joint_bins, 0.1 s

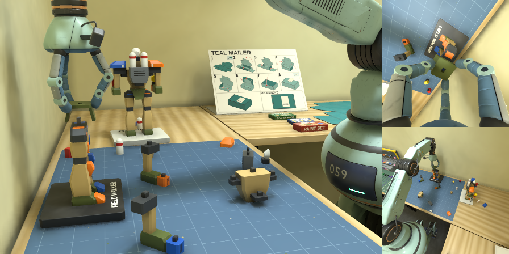R joints 10 51 34 2 85 5, 649 -110 984, 0 0 -100, 97 -26 0, 47, tips 0 -31 146, 27 16 146, -27 16 146. Torso joints 236. Base. Camera 776 585 1099, -45 -86 -23, -89 46 0

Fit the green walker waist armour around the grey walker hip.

128 130 126 128 128 128 58 128 128 128 128 128 128 128 128 128 128 128 128 128
